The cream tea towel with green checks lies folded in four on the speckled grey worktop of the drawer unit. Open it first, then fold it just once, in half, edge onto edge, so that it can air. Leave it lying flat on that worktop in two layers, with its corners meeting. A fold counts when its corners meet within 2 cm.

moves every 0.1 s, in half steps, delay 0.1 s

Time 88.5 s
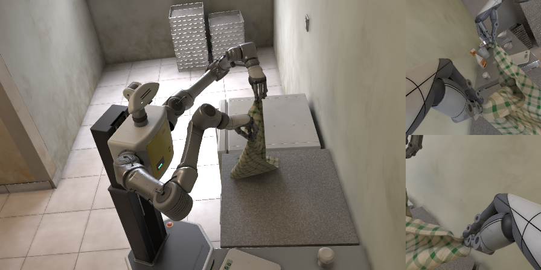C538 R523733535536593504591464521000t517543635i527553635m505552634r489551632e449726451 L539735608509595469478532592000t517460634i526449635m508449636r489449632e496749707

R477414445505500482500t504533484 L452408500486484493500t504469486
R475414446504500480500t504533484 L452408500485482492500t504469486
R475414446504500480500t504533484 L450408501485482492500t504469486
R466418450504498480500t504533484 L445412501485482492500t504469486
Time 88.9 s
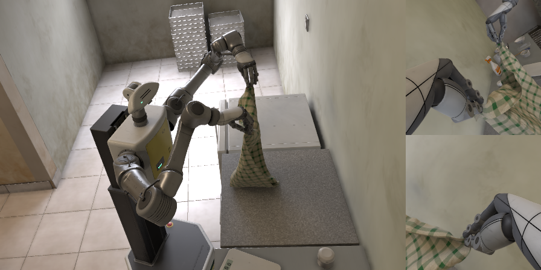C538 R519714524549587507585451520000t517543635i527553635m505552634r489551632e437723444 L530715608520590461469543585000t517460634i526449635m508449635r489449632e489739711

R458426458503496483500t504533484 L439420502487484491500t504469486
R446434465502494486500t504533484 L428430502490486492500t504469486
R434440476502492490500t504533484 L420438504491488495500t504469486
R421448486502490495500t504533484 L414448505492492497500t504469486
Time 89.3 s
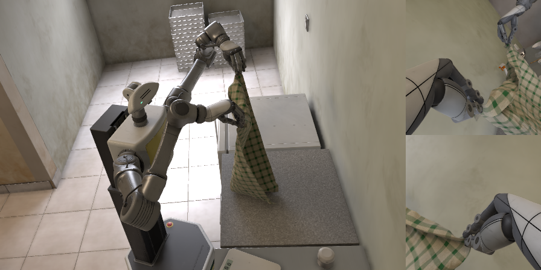C538 R510699516558581511578441521000t517543635i527553635m505552634r489551632e425721439 L517699609530585457462552576000t517460634i526449635m508449635r489449632e481730713

R412456495501488497500t504533484 L407456508495496498500t504469486
R408464501501486502500t504533484e430484491 L407464508496496502500t504468486
R410468502502486504500t504533484 L410470506495498504500t504468486
R419472502502486504500t504533484 L419474507495498503500t504469486
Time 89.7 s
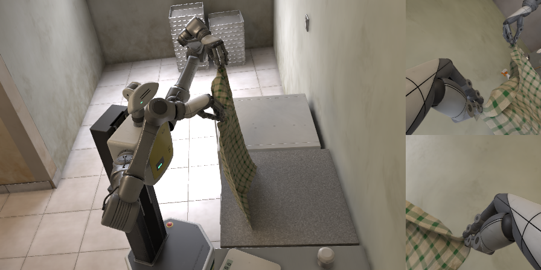C538 R492690515557580517575440528000t517543635i527553635m505552634r489551632e410718436 L498690610532583455459555572000t517460634i526449635m508449635r489449632e471723716

R435476502502488504500t504533484 L435478506495498503500t504469486
R454484501502488504500t504533484 L453484504497498503500t504469486
R470488501501490502500t504533484 L469490504497498503500t504468486
R481492502500494500500t504533484 L481494502t504468486
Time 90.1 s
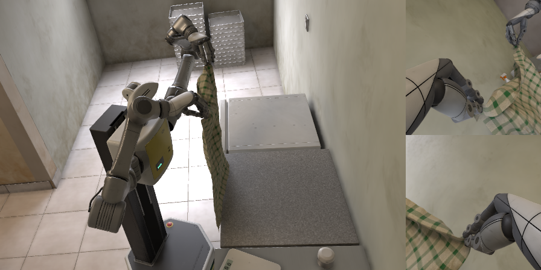C538 R479686516554581523573441534000t517543635i527553635m505552634r489551632e401717436 L486686611532582452457557570000t517460634i526449635m508449635r489449632e464719717

R492496502t504533484 L492496502t504469486
Rt504533484 L496498502500500500500t504469486
Rt504533484 Lt504468486
Rt504533484 Lt504468486
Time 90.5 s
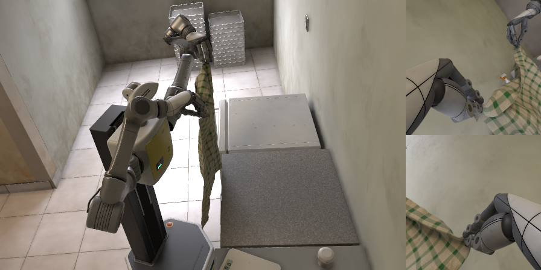C538 R478685516554581523573441535000t517543635i527553635m505552634r489551632e399717435 L484685611531582452456557569000t517460634i526449635m508449635r489449632e462719717

R496498500t504533484 Lt504469486
Rt504533484 Lt504469486
Rt504533484 Lt504468486
Rt504533484 Lt504468486
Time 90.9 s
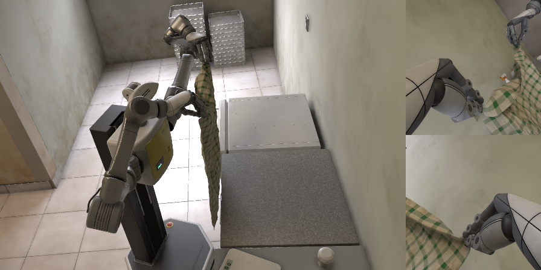C538 R478685516554581523573441535000t517543635i527553635m505552634r489551632e399717435 L484685611531582452456557569000t517460634i526449635m508449635r489449632e462719717

Rt504533484 Lt504469486
Rt504533484 Lt504469486
Rt504533484 Lt504469486
Rt504533484 Lt504468486
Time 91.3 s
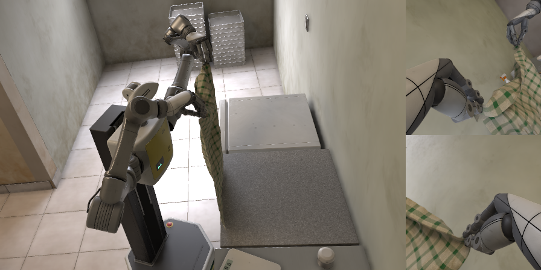C538 R478685516554581523573441535000t517543635i527553635m505552634r489551632e399717435 L484685611531582452456557569000t517460634i526449635m508449635r489449632e462719717

Rt504533484 Lt504468486
Rt504533484 Lt504469486
Rt504533484 Lt504469486
Rt504533484 Lt504469486
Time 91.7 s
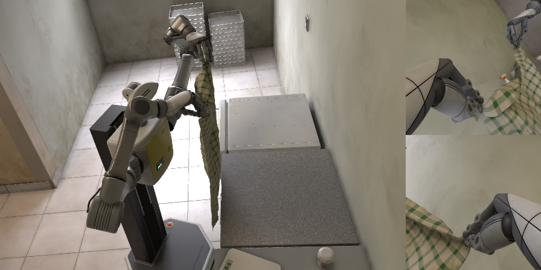C538 R478685516554581523573441535000t517543635i527553635m505552634r489551632e399717435 L484685611531582452456557569000t517460635i526449635m508449635r489449632e462719717

Rt504533484 Lt504469486
Rt504533484 Lt504469486
Rt504533484 Lt504468486
Rt504533484 Lt504468486
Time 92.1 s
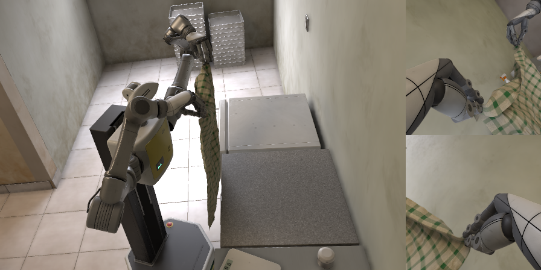C538 R478685516554581523573441535000t517543635i527553635m505552634r489551632e399717435 L484685611531582452456557569000t517460634i526449635m508449635r489449632e462719717

Rt504533484 Lt504469486
Rt504533484 Lt504469486
Rt504533484 Lt504469486
Rt504533484 Lt504469486
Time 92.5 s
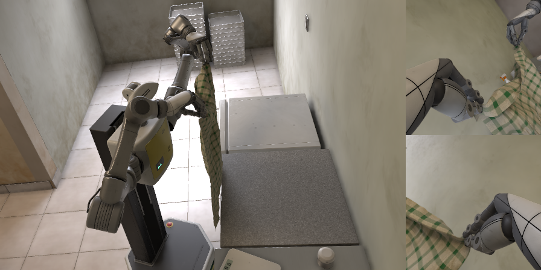C538 R478685516554581523573441535000t517543635i527553635m505552634r489551632e399717435 L484685611531582452456557569000t517460635i526449635m508449635r489449632e462719717

Rt504533484 Lt504469486
Rt504533484 Lt504469486
Rt504533484 Lt504469486
Rt504533484 Lt504469486
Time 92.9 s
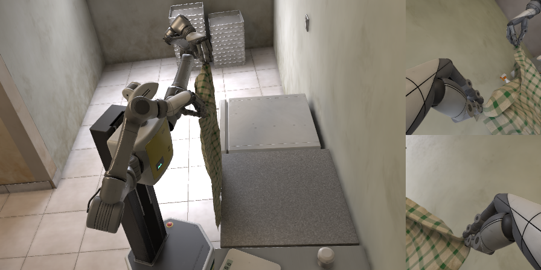C538 R478685516554581523573441535000t517543635i527553635m505552634r489551632e399717435 L484685611531582452456557569000t517460634i526449635m508449635r489449632e462719717

Rt504533484 Lt504469486
Rt504533484 Lt504469486
Rt504533484 Lt504469486
Rt504533484 Lt504469486
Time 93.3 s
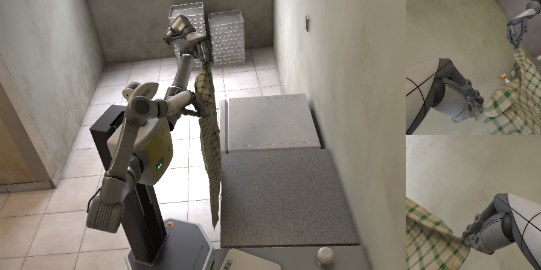C538 R478685516554581523573441535000t517543635i527553635m505552634r489551632e399717435 L484685611531582452456557569000t517460634i526449635m508449635r489449632e462719717

Rt504533484 Lt504469486
Rt504533484 Lt504469486
Rt504533484 Lt504469486
Rt504533484 Lt504469486
R498504501500498504500t504533484 L498504501503500501500t504469486
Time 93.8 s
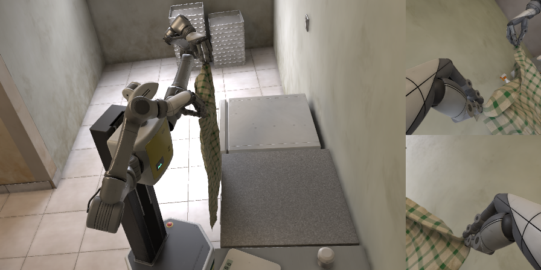C538 R478685516554581523573441535000t517543635i527553635m505552634r489551632e399717435 L484685611531582452456557569000t517460634i526449635m508449635r489449632e462719717

R500514500500498509500t504533484 L498514501507500506500t504469486
R502530499500498513500t504533484 L500530500510500511500t504469486
R502546499497498517500t504533484 L502546499512500512500t504469486
R506564499495494522500t504533484 L505564497517502514500t504469486
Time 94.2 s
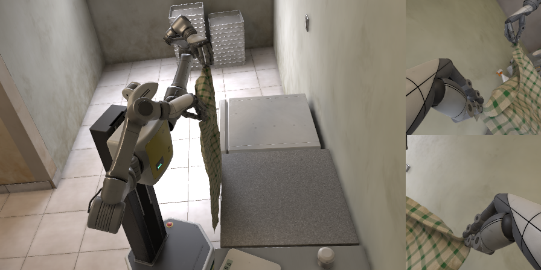C538 R478690516548585524576447536000t517543635i527553635m505552634r489551632e400717435 L484690611527586456453551572000t517460634i526449635m508449635r489449632e461718718

R510582498494490525500t504533484 L508580498520502519500t504469486
R510592498495486527500t504533484 L511594499522502523500t504469486
R513600499496482529500t504533484e512526492 L513602499523502527500t504469486
R522600499495482527500t504532484 L521602497522502529500t504469486
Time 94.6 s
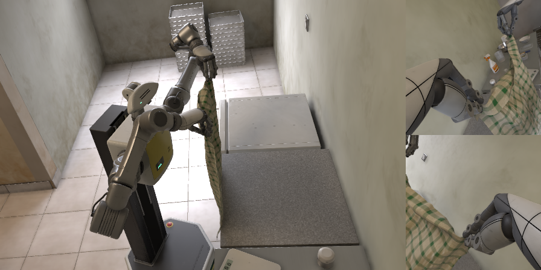C538 R480709515529593523582463545000t517543635i527553635m505552634r489551632e401722434 L487709611513594469448533579000t517460634i526449635m508449636r489449632e474724715

R528596498498484523500t504532484 L530596497519502531500t504469486
R540590497499486518500t504532484 L543590498515502533500t504469486
R553586495501490511500t504532484 L556586498511502533500t504469485
R564580495500494504500t504532484 L567582497507498530500t504469485m498510494
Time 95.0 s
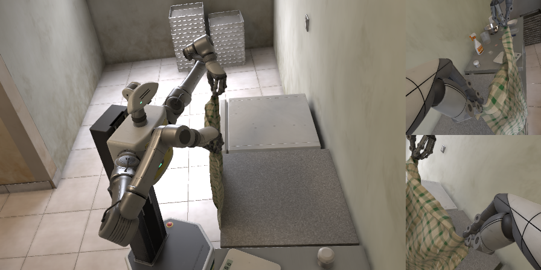C538 R487729515512596524580476555000t517544635i527553635m505552634r489551632e407729432 L494729610489598481445510583000t517460634i526449635m508448636r489449632e483733713

R571576496502496499500t504532484 L573578497506496526500t504469486
R573574497503498497500t504532484 L575574496502496519500t504469486
R574574494502500495500t504532484 L577574495501494513500t504469486
R574574494504504494500t504532484e540548506 L577574495501492506500t504469486
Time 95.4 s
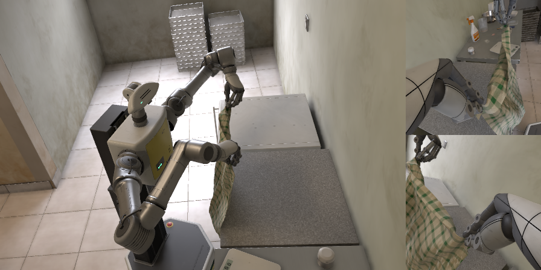C538 R503746514510596526579476557000t517544635i527553635m505552634r489551632e417739432 L509746610472594484443497582000t517460634i526449635m509448636r489449632e489743712

R574574494504504494500t504532484 L578572497500490500500t504469486
R574572494504506494500t504532484 L577572495500488496500t504469486
R576572493502508495500t504532484 L577572495498486492500t504469486
R578572492502508495500t504532484 L575572496499486487500t504469486
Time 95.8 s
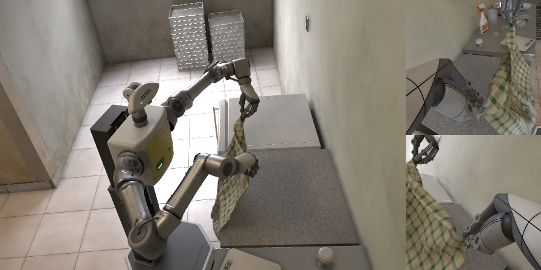C538 R519762513514595528580473553000t517544635i527553635m505552634r489551632e425750433 L526762608471594482437496578000t517460634i526449635m508448636r489449632e493753710

R577572495502508495500t504532484 L575572496498486486500t504469486
R577572495502510495500t504532484 L575570496500484485500t504469486
R576570493500512496500t504532484 L577570495499482483500t504469486
R578570492500514496500t504532484 L577568495498482481500t504469486
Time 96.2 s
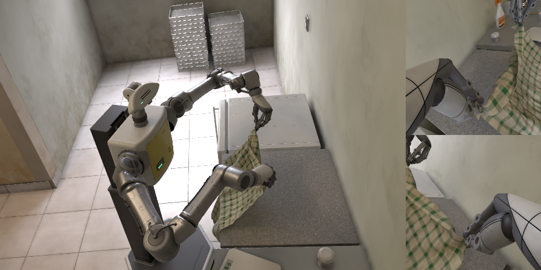C538 R536779512517594529582470548000t517544635i527553635m505552634r489551632e435761437 L543778607481596479429502571000t517460634i526449635m508449636r489449632e494763709

R579568494500514496500t504532484 L575568496498482481500t504469486
R579568494500516496500t504532484 L575566496499480483500t504469486
R579568494498516496500t504532484 L577566495498480486500t504469486
R578568492498516496500t504532484 L578566492498480486500t504469486
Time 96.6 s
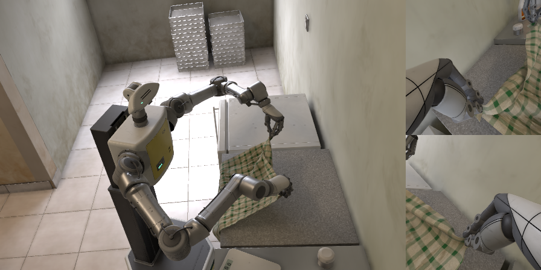C538 R554794510521594527586469540000t517543635i527553635m505552634r489551632e444772444 L560794606494597476421510561000t517460634i526449635m508449636r489449632e496775706

R579566494498518496500t504532484 L578568492498480486500t504469486
R579564494498520496500t504532484 L579566494500478487500t504469486
R581560493497520495500t504532484e550534556 L581562493500478487500t504469486
R584558492497520493500t504532484 L584556492500478487500t504469486
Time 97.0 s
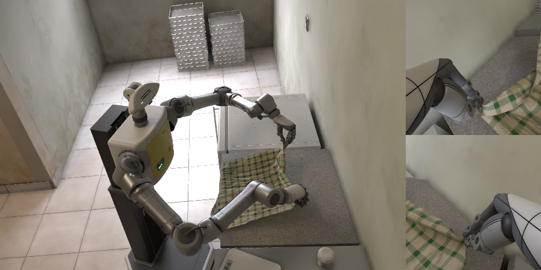C538 R571809509524594523590469530000t517543635i527553635m505552634r489551632e454781453 L577809605504597475414516549000t517460634i526449635m508449635r489449632e499788699

R587554493496520491500t504532484 L587552493503480488500t504469486
R588550494494520492500t504532484 L589546492503482488500t504469486
R591542495493522490500t504532484 L591540491502482486500t504469486
R591536495491526491500t504532484 L590538494504482485500t504469486
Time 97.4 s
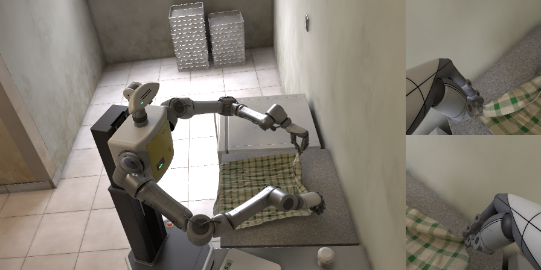C538 R590822508531594517592467519000t517543635i527553635m505552634r489551632e465787467 L596822604514596477410522538000t517460634i526449635m508449635r489449632e504798687

R586534495490526492500t504532484 L585534494505484487500t504469486
R573528495490524492500t504532484 L574526492505488487500t504469486
R557522495490522492500t504532484 L558520493505490487500t504469486
R539512498492518493500t504532484 L541510494504492489500t504469486
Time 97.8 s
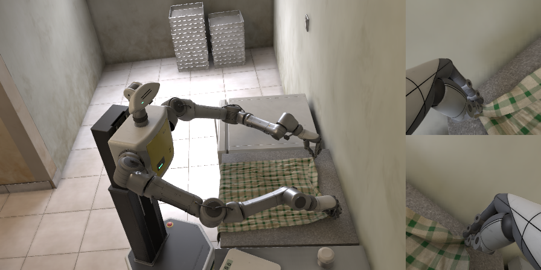C538 R608830507536593505593463506000t517544634i527553635m505552634r489551632e476789489 L613830603523596482408527530000t517460634i526449635m508450635r489449632e509804674

R523506498494514492500t504532485 L527504496505492491500t504469486
R510498498497510493500t504532485 L514496498t504469486
Rt504532484 Lt504469486
Rt504532484 L499494498t504469486
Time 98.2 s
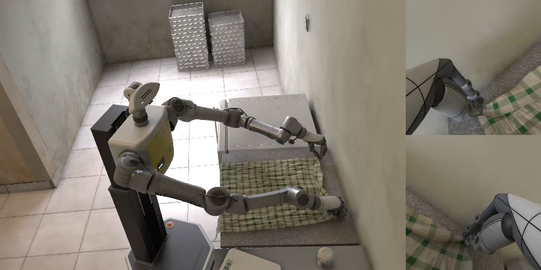C538 R613832507540592498592460499000t517544635i527553635m505552634r489551632e481789502 L619832603527595486409530527000t517460634i526449635m508450635r489449632e510805668

Rt504532484 L497496499499500498500t504469486
Rt504532485 Lt504469486
Rt504532485 Lt504469486
Rt504532484 Lt504469486
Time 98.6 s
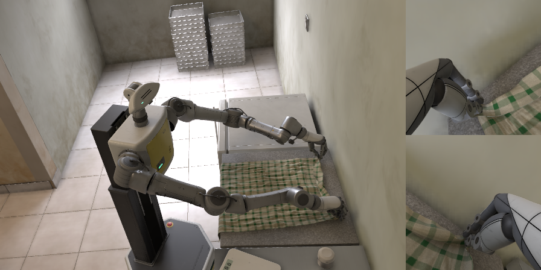C538 R613832507540591498591460499000t517544635i527553635m505552634r489551632e481789503 L619832602528595485409531527000t517460634i526449635m508450635r489449632e510806668

Rt504532484 Lt504469486
R488496499t504532484 L499494498t504469486
Rt504532485 Lt504469486
R491496500t504532485 Lt504469486
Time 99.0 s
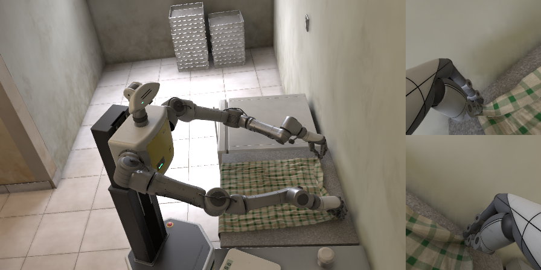C538 R613832506541591498591459499000t517544634i527553635m505552634r489551632e481789502 L619831602528595485409531527000t517460634i526449635m508450635r489449632e510806668

Rt504532484 Lt504469486
Rt504532484 Lt504469486
Rt504532484 Lt504469486
Rt504532485 Lt504469486
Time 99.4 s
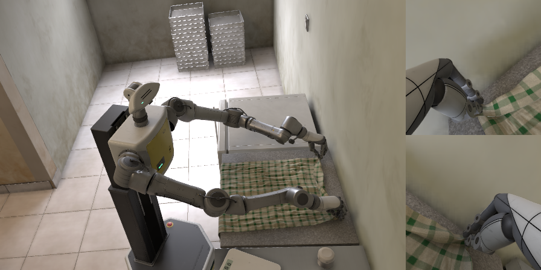C538 R613831507540591498591460499000t517544634i527553635m505552634r489551632e481789501 L619831602528595485409531527000t517460634i526449635m508450635r489449632e511805668

Rt504532485 Lt504469486
Rt504532484 Lt504469486
R494492501499504503500t504532484 L497490499t504469486
R494482501495510504500t504532484 L497482499501500497500t504469486
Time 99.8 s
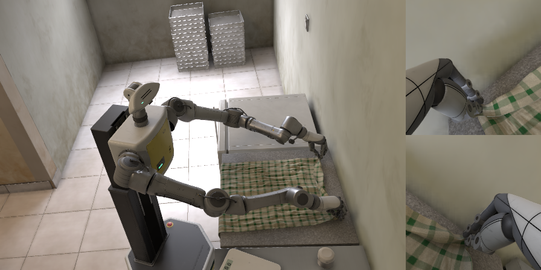C538 R613831506540592498592460499000t517544634i527553635m505552634r489551632e481789501 L619831602528595485409531527000t517460634i526449635m508450635r489449632e511805668

R495466503495510504500t504532485 L496468500499500494500t504469486
R495456503497508503500t504532485 L496456500499500494500t504469486
R494438501498506501500t504532485i493481491 L496438500499500494500t504469486
R493424499t504532485 L497424497498500492500t504469486
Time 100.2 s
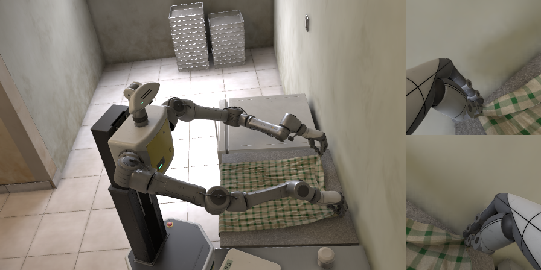C538 R613824507537593493592462494000t517544634i527553636m505552634r489551632e482787502 L619824603531594485410534526000t517460634i526449635m508450635r489449632e511804669

R492412497500498496500t504532485e505464473 L495412498498500490500t504469486
R493404499499496494500t504532485e504460471 L495402498497500488500t504469486
R493398499501496493500t504531485 L496398500499500487500t504469486
R493396499502496490500t504531485 L496398500499498489500t504469486
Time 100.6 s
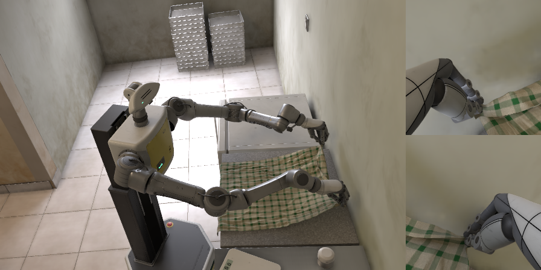C538 R612805507540591493591459495000t517544635i525554636m505552634r489551632e482781495 L619805602538591483413542526000t517460634i526449635m508450635r489449632e513799672

R493398499501496488500t504531485 L496396500498496490500t504469486e516460501
R493398499501496488500t504531485 L492398497497496488500t504469486
R490398498504496489500t504532485 L493396499499498487500t504468486
R488398499504496489500t504532485 L491398500499498489500t504468486
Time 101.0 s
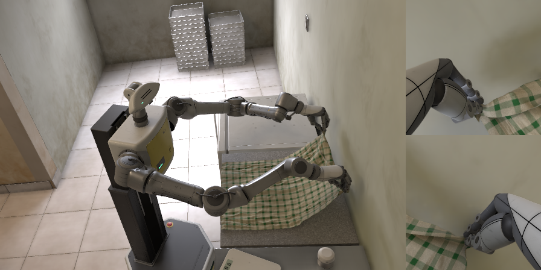C538 R612784507547588495588452497000t517544635i525554636m505552634r489551632e482773489 L619784602546587483416549523000t517460634i525449635m508450634r489449632e516791673

R488396499502498490500t504532485 L488394499498496492500t504468486
R487396500500498491500t504532484e503450492 L487396500498496492500t504468486
R487402500499498494500t504532484e502446495 L487402500498496492500t504468486
R485410500500500496500t504532484 L487410500497496495500t504468486
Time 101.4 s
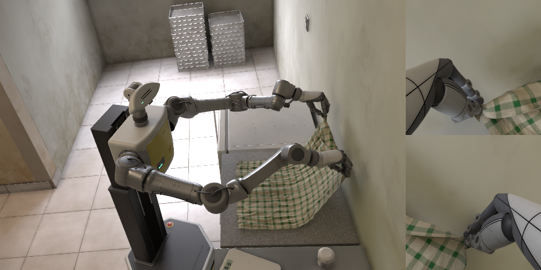C538 R610762507553585497585447498000t517544635i525554636m505552634r489551632e481765486 L617762603552584483419554521000t517460635i525449635m508450634r489449632e519782672

R487424500503500497500t504532484 L488424499t504468486
R488440499t504532484 L488438499499498498500t504468486e514462487
R493458499t504532484 L490456498500496500500t504468486e509470491
R493472499t504532484 L493470499t504468485
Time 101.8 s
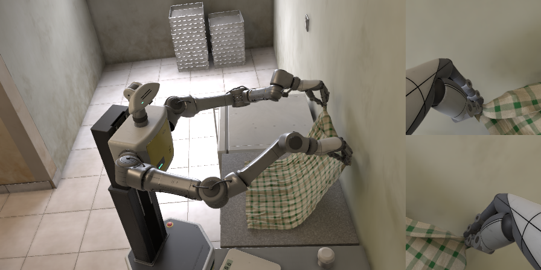C538 R609748507555584498584445497000t517544635i525554636m505552634r489551632e482756485 L616748603554583483419556518000t517460635i525449635m508450634r489449632e522774670

R493484499t504532484 L497484499t504468485
Rt504532484 L497492499t504468485
Rt504532484 Lt504468486
Rt504532484 Lt504468486
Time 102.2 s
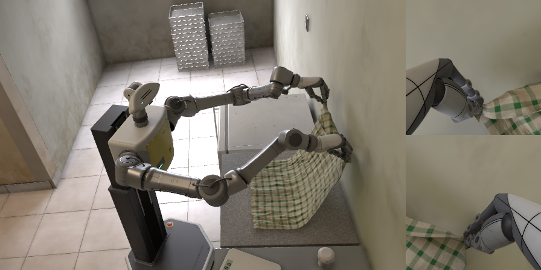C538 R608745507555584498584445497000t517544635i525554636m505552634r489551632e482754485 L615745603554583484419556518000t517460635i525449635m508450634r489449632e523771670

Rt504532484 Lt504468486
Rt504532484 Lt504468485
R497498499t504532484 Lt504468485
R499500498t504532484 L495498498t504468485
Rt504532484 Lt504468485
Rt504532484 Lt504468486
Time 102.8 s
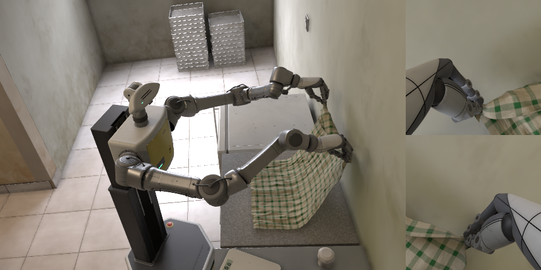C538 R609746507555584498584445497000t517544635i525554636m505552634r489551632e482754485 L615745603554583484419556518000t517460635i525449635m508450634r489449632e522771670

Rt504532484 Lt504468486
Rt504532484 Lt504468485
Rt504532484 Lt504468485
Rt504532484 Lt504468485
R495500498t504532484 L495500498t504468486
R492506497t504532484 L492506497501500502500t504468486
R487518495501498502500t504532484 L487518495t504468485
R481532493500496504500t504532484 L481530493502500504500t504469485
